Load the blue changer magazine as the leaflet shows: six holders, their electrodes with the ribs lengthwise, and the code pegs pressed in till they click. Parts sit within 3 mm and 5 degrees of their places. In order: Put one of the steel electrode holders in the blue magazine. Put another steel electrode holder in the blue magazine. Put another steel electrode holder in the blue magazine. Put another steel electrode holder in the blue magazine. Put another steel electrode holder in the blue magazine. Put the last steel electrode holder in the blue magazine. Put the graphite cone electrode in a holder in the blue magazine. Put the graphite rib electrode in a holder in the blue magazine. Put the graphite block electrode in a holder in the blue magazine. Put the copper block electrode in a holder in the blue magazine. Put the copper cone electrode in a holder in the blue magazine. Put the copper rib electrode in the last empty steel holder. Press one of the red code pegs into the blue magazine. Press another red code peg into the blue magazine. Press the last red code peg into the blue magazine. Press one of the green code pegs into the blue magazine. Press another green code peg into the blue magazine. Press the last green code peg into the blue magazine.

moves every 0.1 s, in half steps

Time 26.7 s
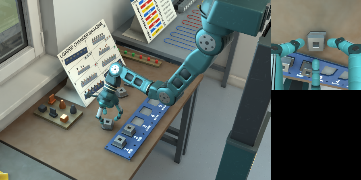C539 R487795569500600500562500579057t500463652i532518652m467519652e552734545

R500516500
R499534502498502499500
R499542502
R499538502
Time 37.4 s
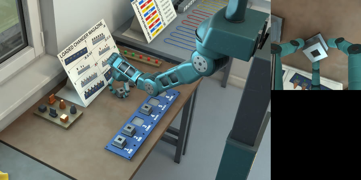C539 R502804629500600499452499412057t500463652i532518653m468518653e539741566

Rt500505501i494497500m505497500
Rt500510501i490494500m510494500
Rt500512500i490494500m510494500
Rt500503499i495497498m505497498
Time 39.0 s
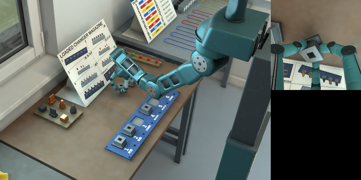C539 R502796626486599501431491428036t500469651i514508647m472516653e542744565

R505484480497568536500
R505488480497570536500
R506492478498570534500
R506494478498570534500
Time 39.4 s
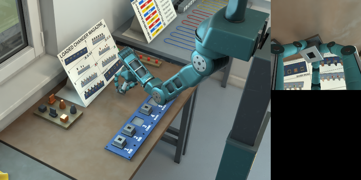C539 R502794622464592512410469470036t500469651i514508647m472516653e548749561

R506496475498570534500
R504496474500568535500
R502498473500566535500t500522491i489493495m526485486
R503498472498564534500
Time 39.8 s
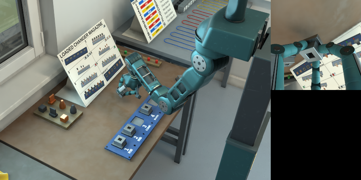C539 R503794617452582532417446513031t500470651i512507646m475514651e555755553

R503496472496564533500
R503496472493566534500
R503496472490566531500
R506496471488564528500
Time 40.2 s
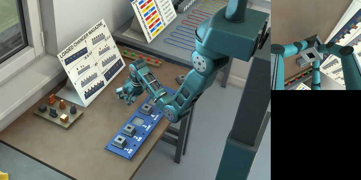C539 R503793612455573550446432549031t500470651i512507647m475514651e561759545

R509494470486564527500
R512496470483564524500i489492493m526484486
R514498466477566521500i490492493m526484486
R515498465474566519500i490492493m526483486
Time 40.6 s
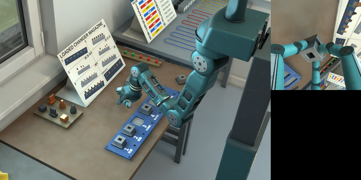C539 R506793605469575559486435575031t500470651i512507647m475514652e564761540

R513496463472564518500i490492493m525483486
R513494463471564517500i490492494m525483486
R513492463469566516500i490492494m525483486
R514492462466566514500i490492494m525483486
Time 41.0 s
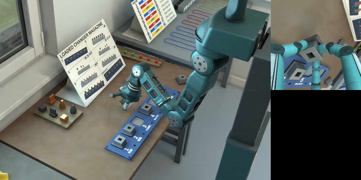C539 R509792599484583554525451583031t500470651i512507647m475514652e565761539

R517492461465566511500i490492493m525483486
R520492463465568511500i490492493m525482486
R527494465467570512500i490492493m525482486
R531496465468570511500i490492494m525482486
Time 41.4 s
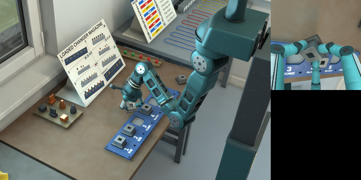C539 R514791590499594533571477566031t500470651i512507647m475514652e567761538

R534500464469570509500i490492493m525482485
R532504463470572510500i490492493m525482485
R530510462472570511500i490492493m525482485
R528512463472568511500i490492494m525482486
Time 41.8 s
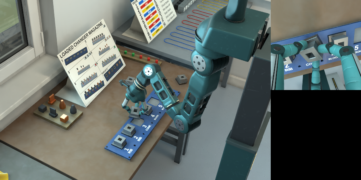C539 R521793581503599511596494526031t500470651i512507647m475514652e572763534

R522516471477556511500i490492494m525481486
R515524479483540508500i490491494m525481486
R507522488491522504500i490491493m525481485
Ri490491493m524481485
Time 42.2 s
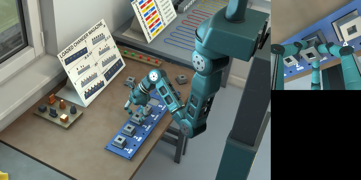C539 R523798577500600499600500501031t500470651i512507647m475514652e577763528

R500500500500502500500i490491493m524481485
Ri490491493m524481485
Ri490491493m524481485
R503498502494498501500i490491493m524481485
R506500509482498506500i491491493m524480485
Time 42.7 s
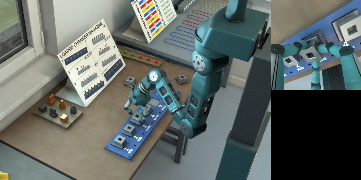C539 R523798577500600498600500501031t500470651i512507647m475514652e577763528

R507502516474498508500t500522491i491491493m524480485
R507502519471496508500i491491494m524480485
R506500513478496505500i491491494m524480485
Ri491491494m524480485
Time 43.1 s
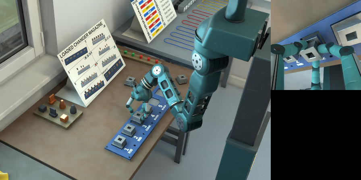C539 R525798580495598480600505503031t500471651i512507647m475514652e574763536

R500498500497500501500t500523490i491491493m524480485
Ri491491494m524480485
Ri491491494m524480485
R500502500498500499500i491491494m524480485
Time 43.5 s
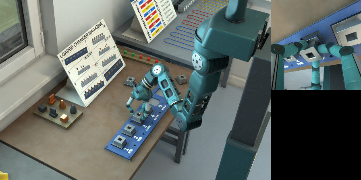C539 R525798580495598479600506503031t500471651i512507647m475514652e573763536

R499512502i491491494m524480485
R499518502496500500500i492491494m524480485
R500520500i492491494m524480485
R500514500i492491494m524480485
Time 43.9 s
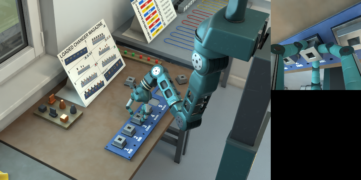C539 R524802580496597477600505503031t500471651i512507647m475514652e573762537

R501508498i492491494m524480485
Ri492491494m524479485
Ri492491494m524479485
Ri492491495m524479485
R500502500t500512496i496495498m513489494
Rt500499500i499500500m501500500
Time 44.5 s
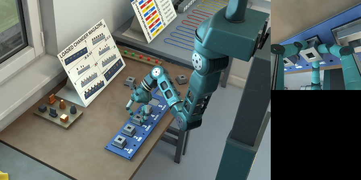C539 R525803580495597477600506503032t500470651i512507647m475515652e573763536

Ri501500500m499500500
Rt500499500i501501500m499501500
R501492498t500499500i502501500m499501500
R501474498t500498500i503502501m498501500
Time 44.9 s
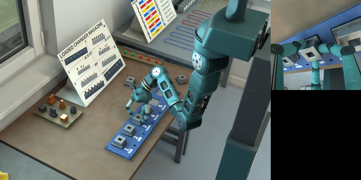C539 R525802580496597477600505503037t500467652i514508647m473516652e573763536

R502458504503502499500t500493500i514508503m495503500
R509450512503504499500t500492500i515509504
R522452533507510497500t500496501i514508504
R541460558510518495500t500501500
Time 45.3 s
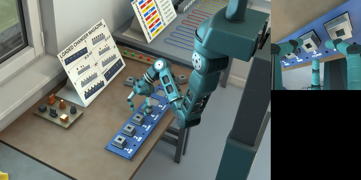C539 R528792585495598481600504498056t500460652i529517652m468518653e573762539

R558472581514524492500t500503500i504502501
R568484591511524493500t500502500
R571494598510524495500i502501500
R572500601508524495500
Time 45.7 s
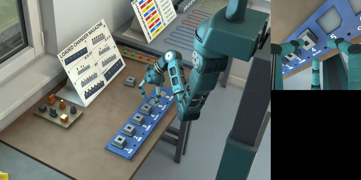C539 R542789604497599489598501480057t500463652i532518652m468519653e574760547

R572504601507524497500
R571504598505524496500
R571504598505524496500
R571502598508524495500
